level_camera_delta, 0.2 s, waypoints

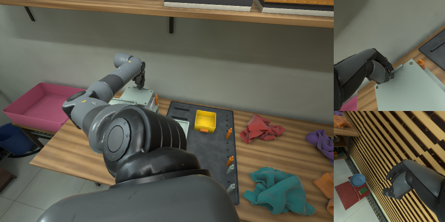R 420 413 -579, -1 100 2, 97 0 23, 28, tips 17 24 124, 25 69 125, 6 68 125, -13 41 67. L -154 561 754, -2 100 -7, -27 -7 -96, 0, tips 16 -39 123, 24 -56 124, 6 -55 124, -14 -43 56. Base. Head 80 45. Camera 749, 0 71 70, 100 0 0

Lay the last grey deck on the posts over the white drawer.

R500500500500500500499t500500499i500500500r500500499 L519503494501502497500t505469484i499517492m500516491r500500500 B500500500
